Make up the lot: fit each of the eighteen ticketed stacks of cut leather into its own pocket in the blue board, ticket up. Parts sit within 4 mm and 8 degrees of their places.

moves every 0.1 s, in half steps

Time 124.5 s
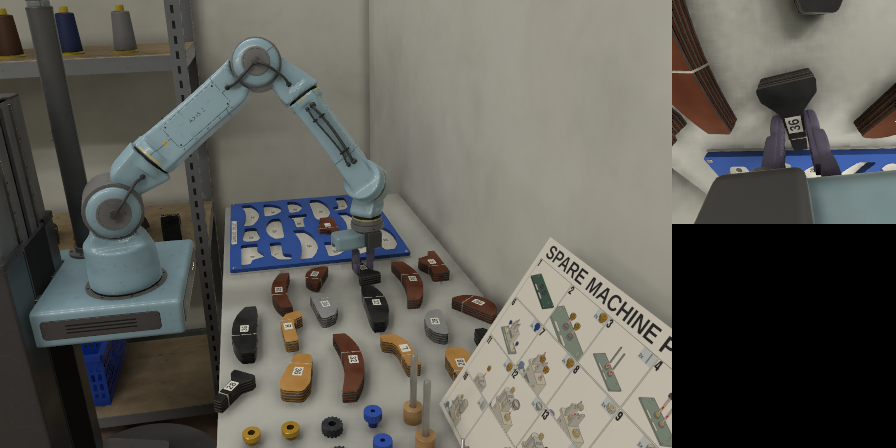C522 R511643542499600500406499465020e458532554

hold
hold
R500488500
R500474500
R499464503500496500500
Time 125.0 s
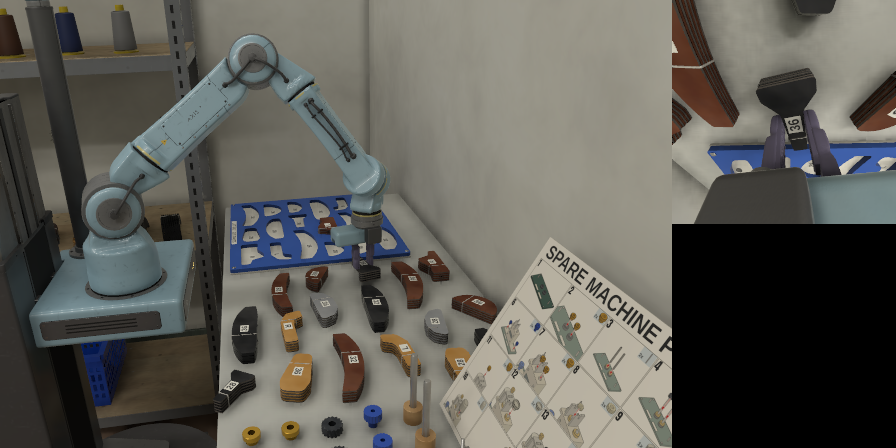C522 R511640542499600500407499464020e456531554

R496460506500492500500
R491458515500484500500
R484462528500472500500
R476476542500456500500
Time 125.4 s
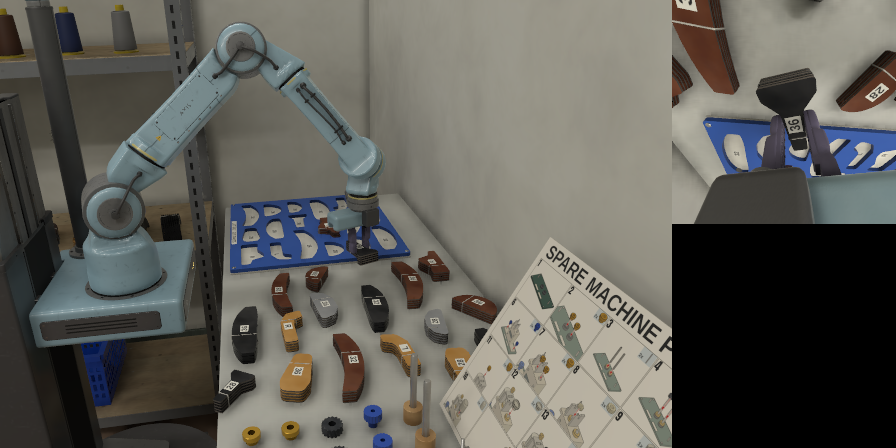C522 R509632545500600500412500453020e451525554

R468486554500440500500
R462494565500428500500
R457498574500422500500
R457500579500420500500
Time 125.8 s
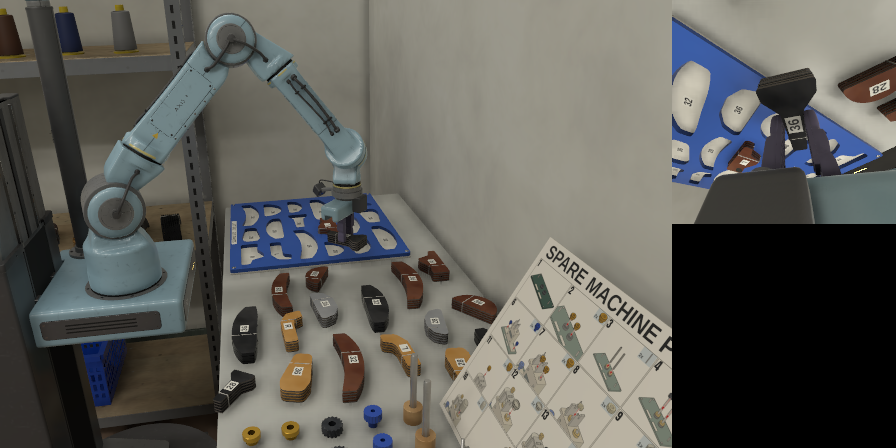C522 R500630561500600500453500412020e445520555

R456500577500420500500
R456500577500418500500
R456500577500418500500
R457500574500420500500
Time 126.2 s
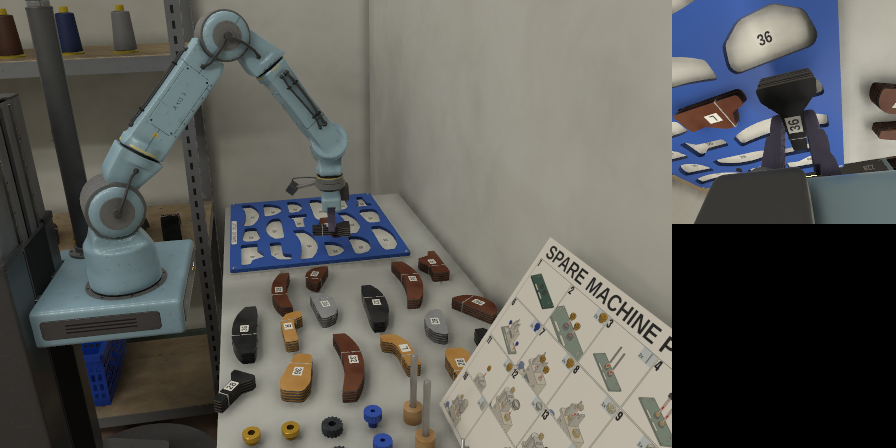C522 R491630577500600500512500401020e441518558

R458500576500420500500
R456500577500418500500
R456500577500420500500
R457498574500420500500
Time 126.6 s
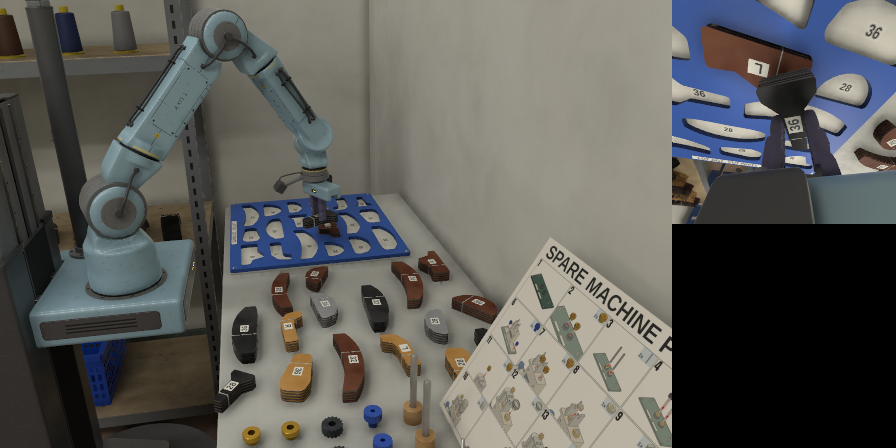C522 R482630591500600500562500422020e438517562

R458500576500420500500
R456500577500418500500
R457500574502420499500
R461502568502428499500
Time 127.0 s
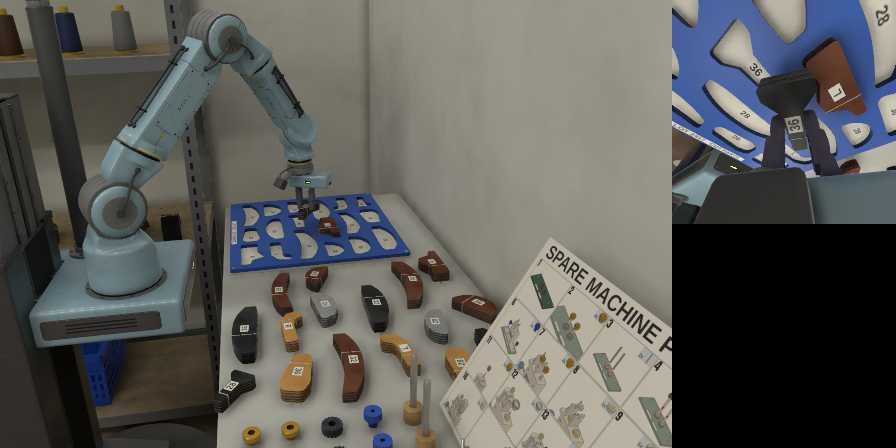C522 R471630610501600500598499479020e437518566

R467504557500438500500
R473504546500452500500
R481506534500466500500
R489510520501478502500
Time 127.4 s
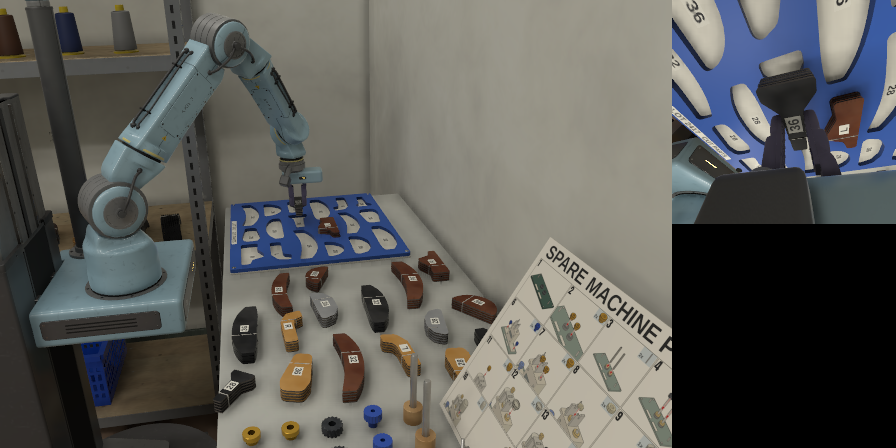C522 R466631619501600500599499512020e437521570

R493514509501488502500
R497516503500496500500
R500518500
R502516499
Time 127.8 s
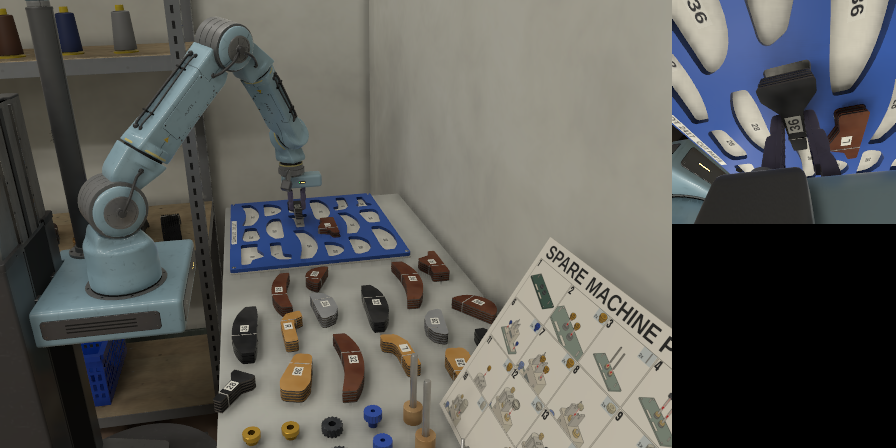C522 R466635619500600500599500515020e439523572

R500512500
R500506500
R500504500
hold
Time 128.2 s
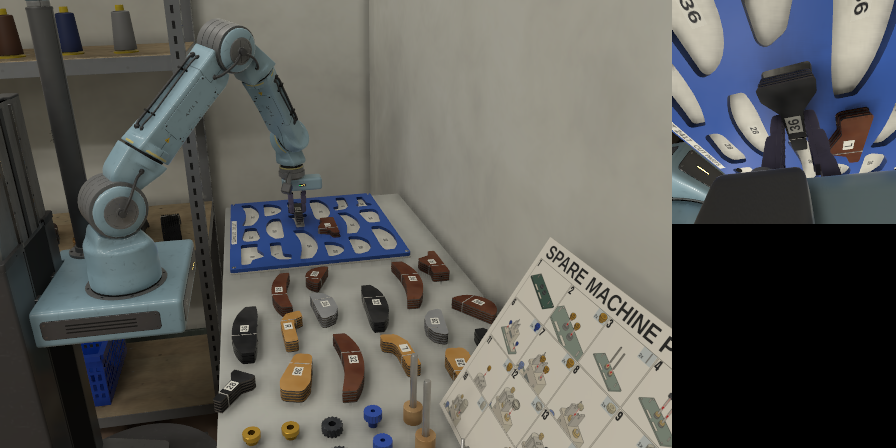C522 R466636619500600500599500515020e440524572

hold
hold
R502506499
R504512500
R503518501
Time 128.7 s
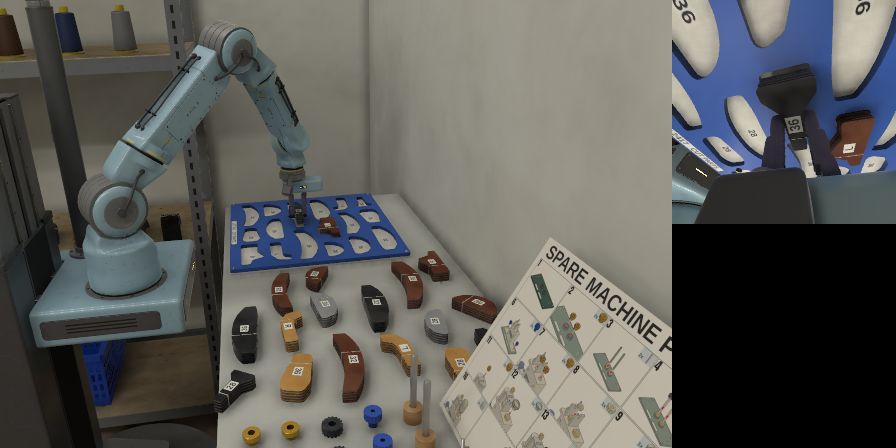C522 R466638620500600500599500515020e440525573

R500520500
R499518498
R502512499
R500508500
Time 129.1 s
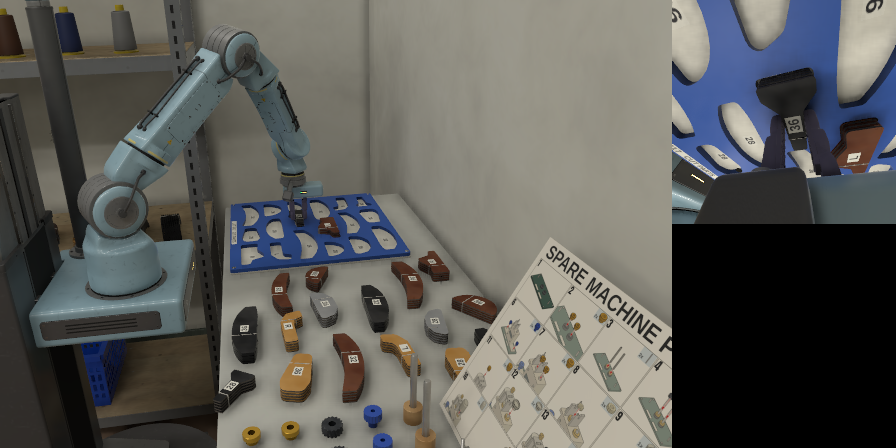C522 R466642619500600500599500515020e442527574

hold
R500502500
hold
hold
R500502500500500500510
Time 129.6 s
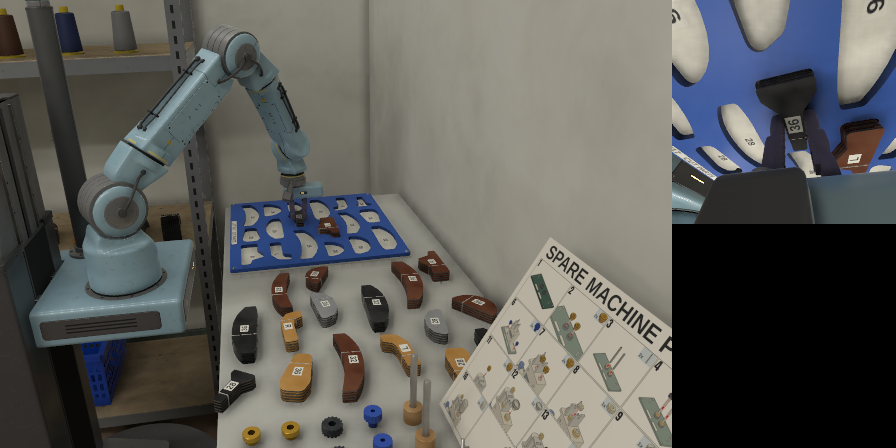C522 R466642620500600500599500515020e442527575

R500502500500500500506
hold
hold
R497494499
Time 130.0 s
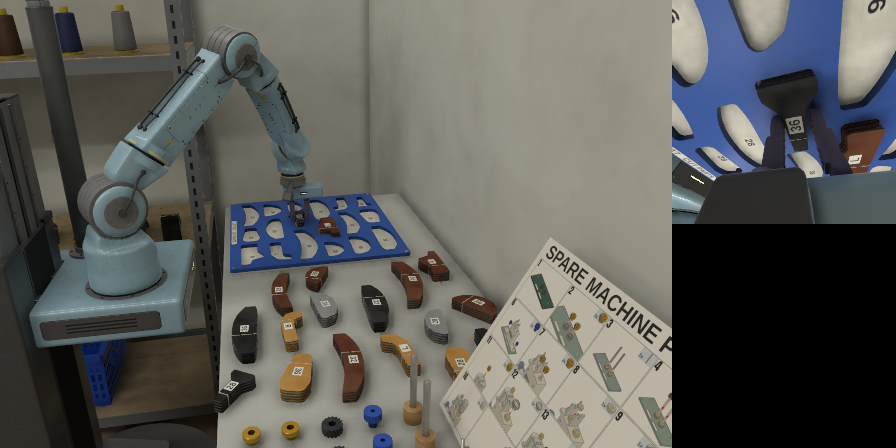C522 R466642620500600500599500515026e442527575

R497482499
R497470497e483480490
R500462496e481476484
R500464485500502500523e485476478
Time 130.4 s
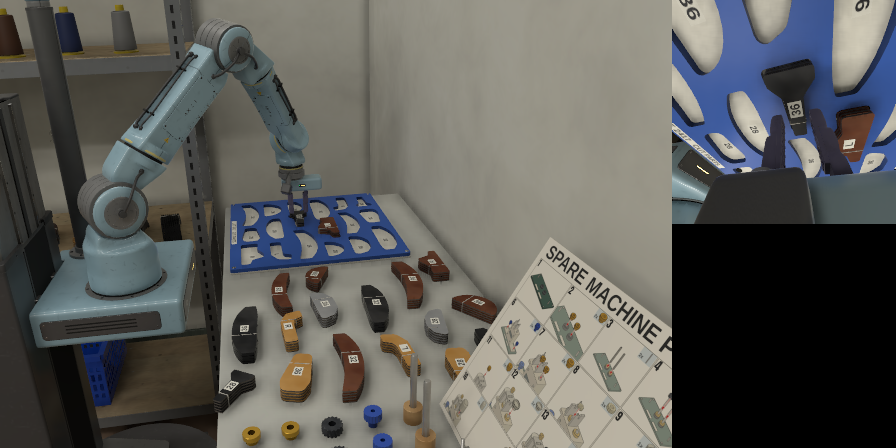C522 R466635619500600500599500515026e439523572

R504478468500504500500e493478473
R508490445500508500500e497480467
R511496422500510500500e499478457
R511500402500514500500
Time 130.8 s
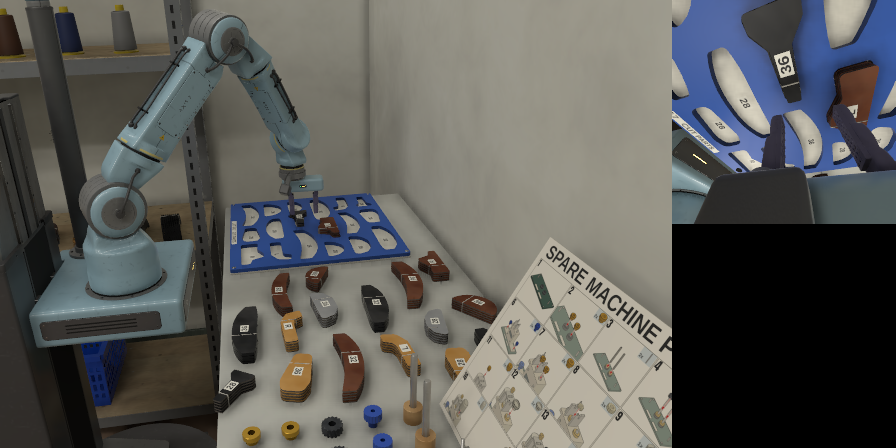C522 R468633605501600500600499509049e438519565

R513500391500516500500
R515500384500516500500
R514500382501516502500
R515500379500516500500
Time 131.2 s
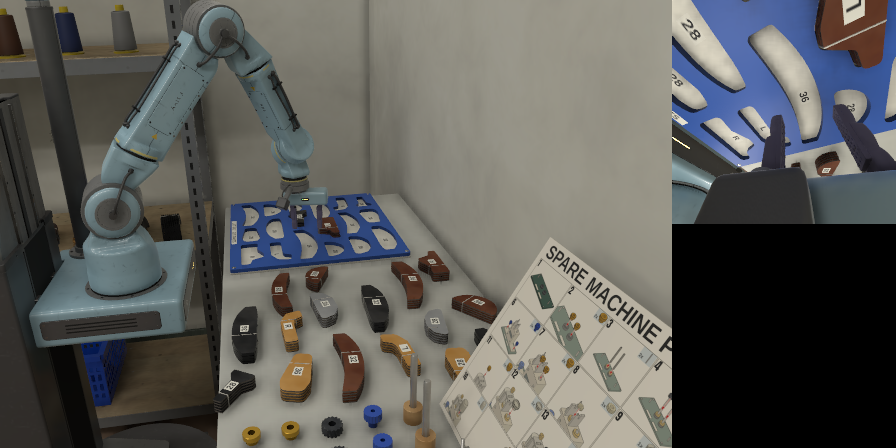C522 R471633580500600501600500496049e438514551

R516500381498516501500
R516500381498516501500
R515500379500516500500
R512500387500516500500
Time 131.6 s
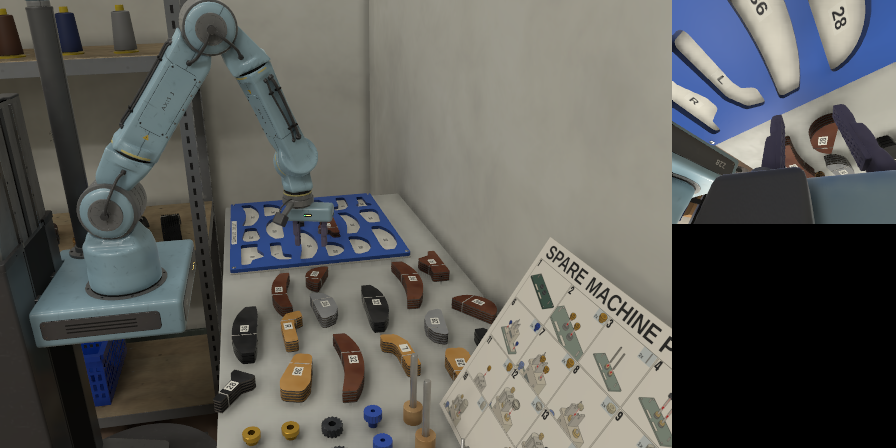C522 R474633554500600501599500484049e438511537

R512502398500514500500
R511504417498512501500
R508506440498508501500
R505508461500504500500
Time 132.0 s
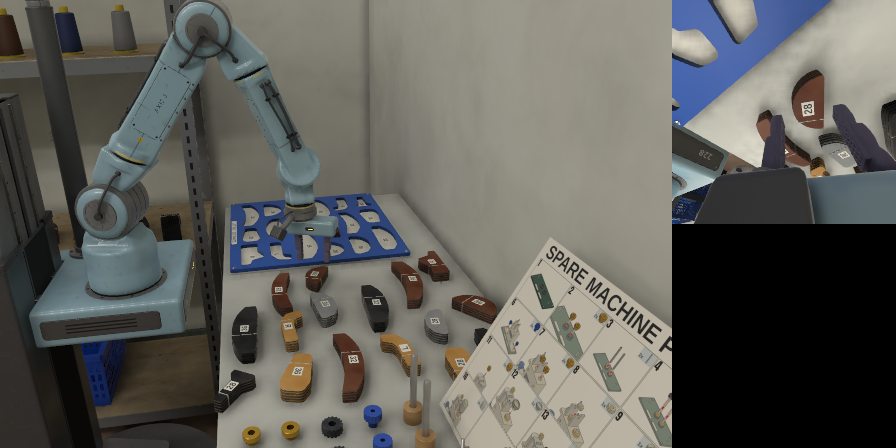C522 R476634538500600500597500477049e439511527

R503510475500502500500
R502512488
R501514497
R502514499500502500500
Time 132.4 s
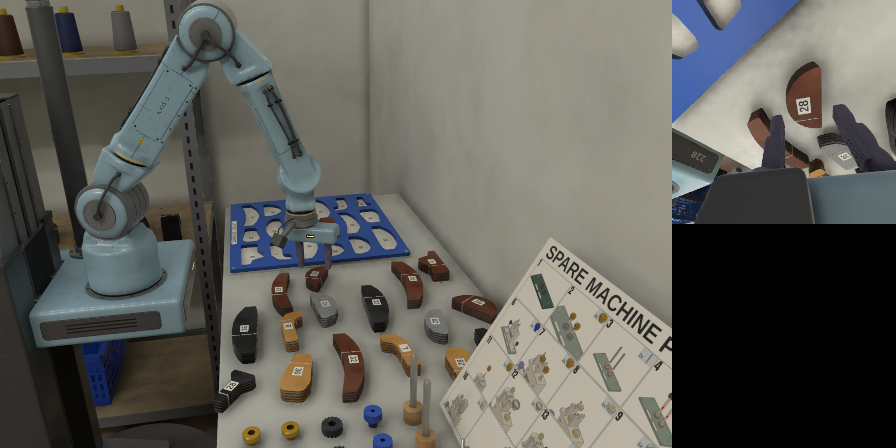C522 R477637536500600500597500476049e441513525

R500512500
hold
hold
R500500500
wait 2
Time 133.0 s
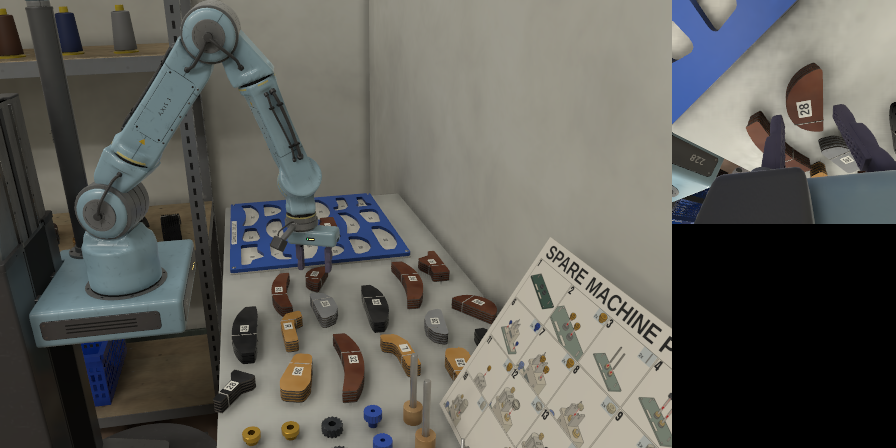C522 R477638536500600500597500475049e442514525

R500506500
R501512502
R501518502
R502520499
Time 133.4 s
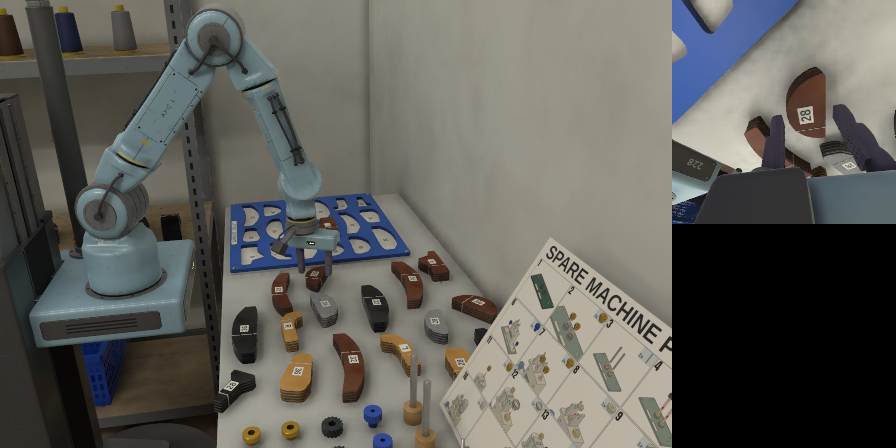C522 R477641536500600500597500475049e444515526

R501516497
R500510500
hold
hold
R500500500
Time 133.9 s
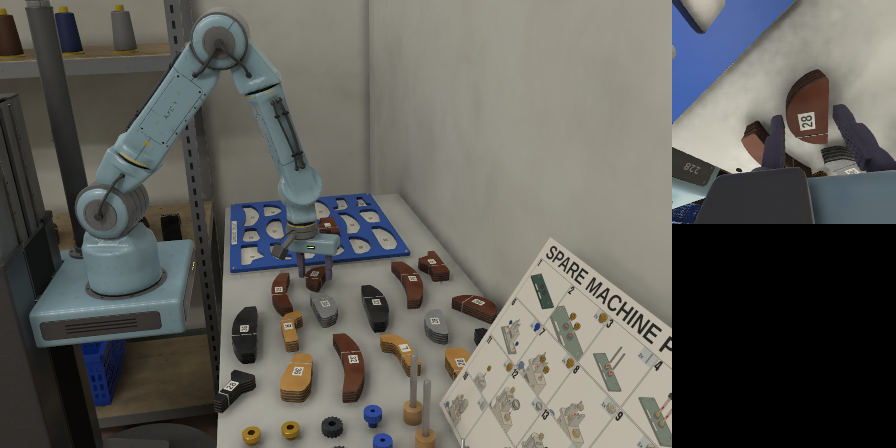C522 R477643536500600500597500475049e446517526

R500500500500500500482
hold
hold
hold
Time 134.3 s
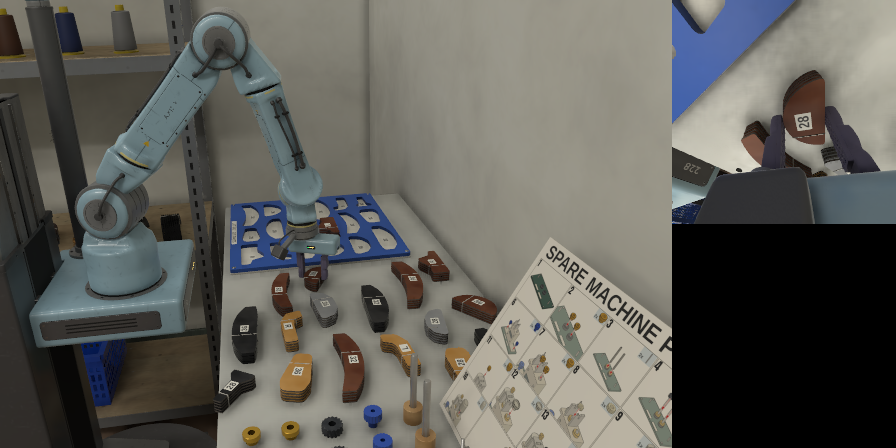C522 R477643536500600500597500475039e446517526

hold
hold
R500500500500500500490
hold
hold
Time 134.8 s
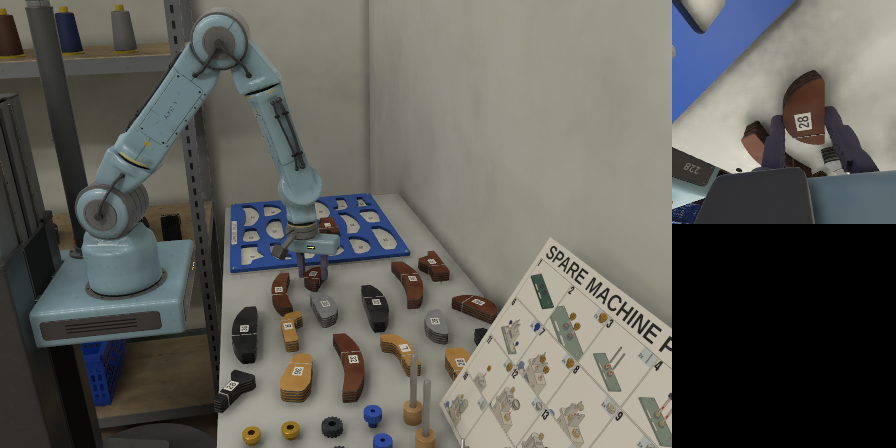C522 R477643536500600500597500475039e446517526

hold
hold
R500488500
R500476500
R501464502499502498500
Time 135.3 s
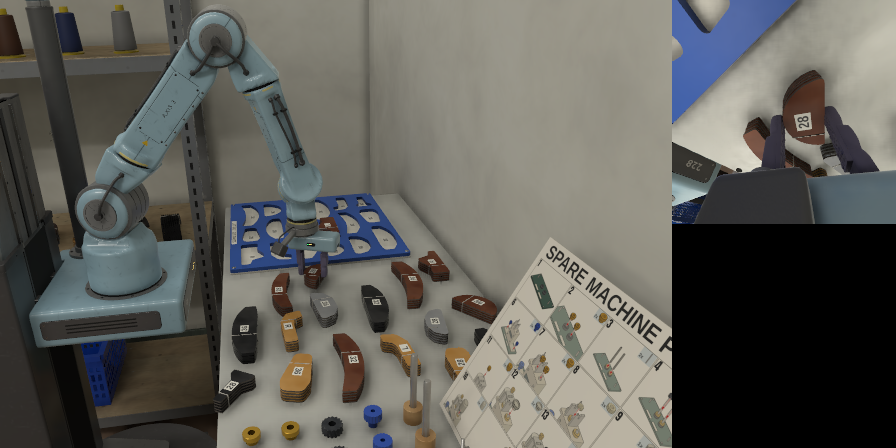C522 R477641536500600500597500475039e444515526

R503460503500506500500
R506460508500518500500
R508462514500532500500
R512472523500546500500
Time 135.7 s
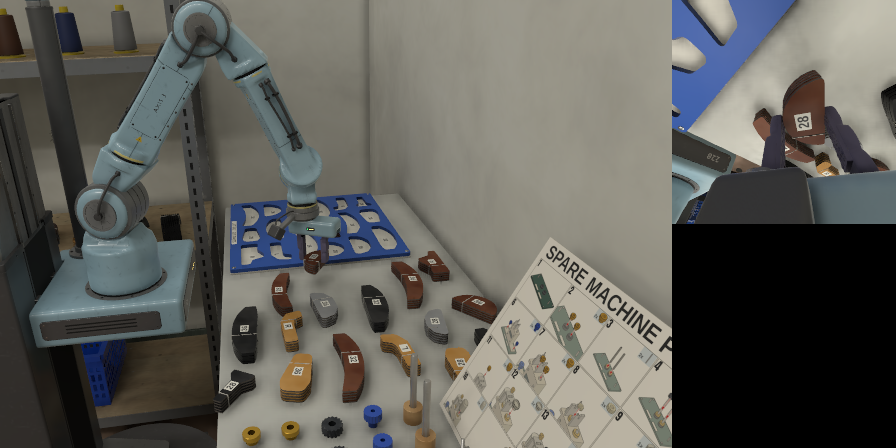C522 R478633537500600500594500466039e438511527

R517484530500560500500
R521494535500572500500
R522498538500580500500
R523500540500584500500
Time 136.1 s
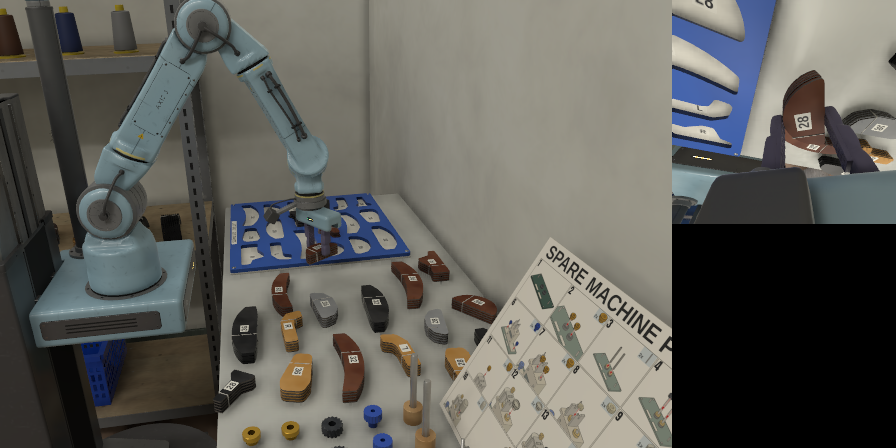C522 R482630545500600500562500421039e438511535

R526500541500586500500
R523500540500584500500
R523500540500584500500
R524500542500584500500
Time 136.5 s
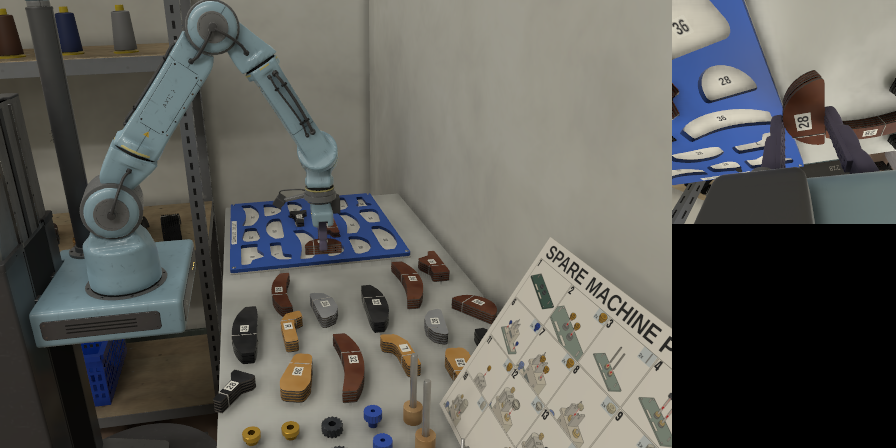C522 R487630554500600500502500400039e439513546

R524500542500584500500
R523500540500586500500
R522500538500584500500
R525500539500584500500
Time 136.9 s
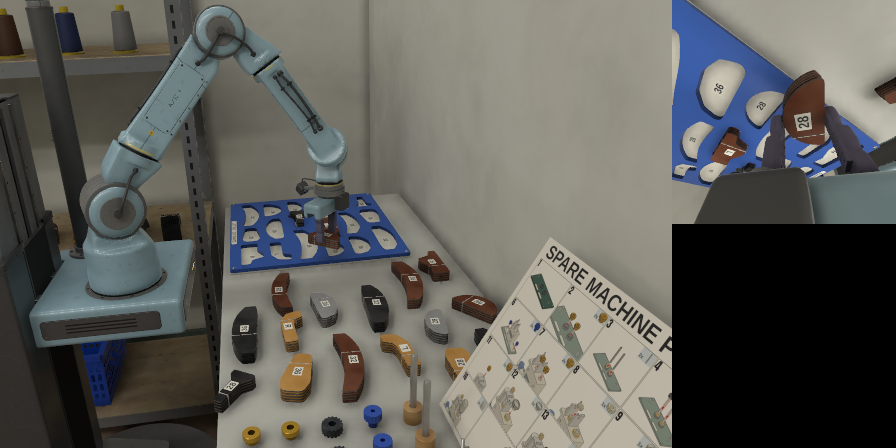C522 R492630562500600499448500414039e439517558

R523500540500582500500
R522500537500576500500
R517502532502566499500
R514506524500552500500
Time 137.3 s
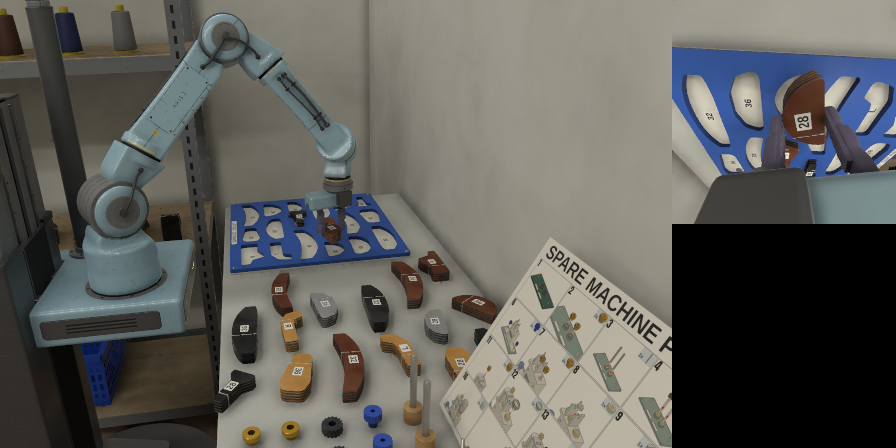C522 R497630571500600500407499463039e439521569

R511506517500538500500
R506510510500522500500
R502512506500512500500
R501518502
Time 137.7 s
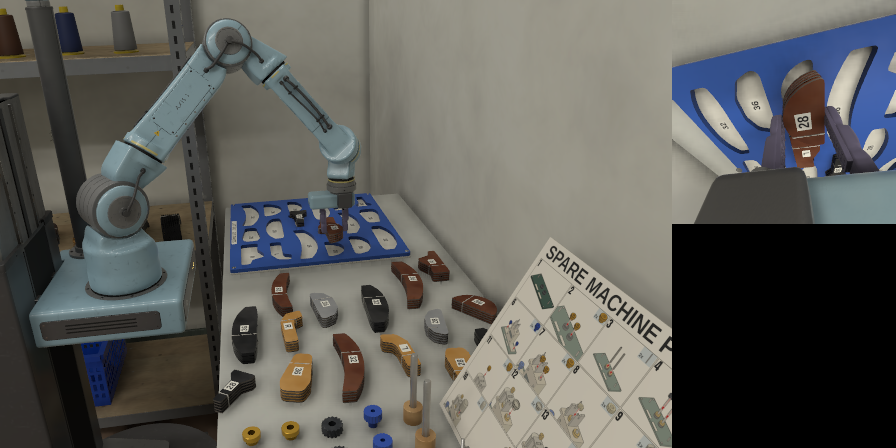C522 R498632573499600500402499482039e440524573

R500520500
R499516498
R500510500
R500506500
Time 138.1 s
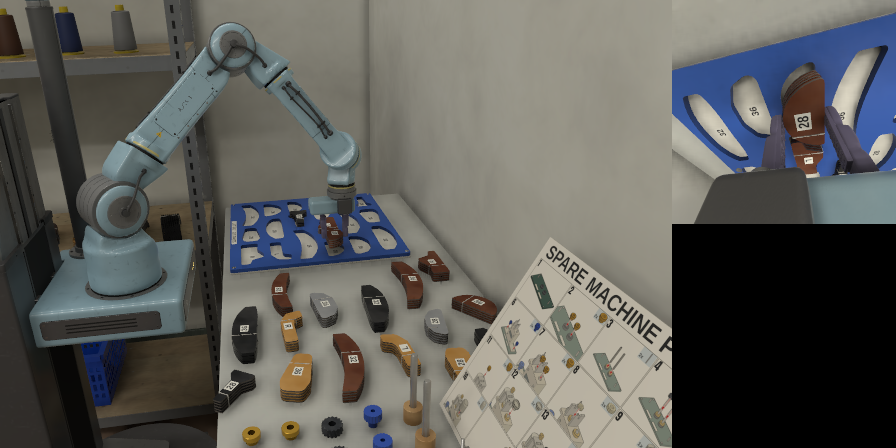C522 R498635573499600499402499483039e441526574

R500504500
hold
hold
hold
R500506500
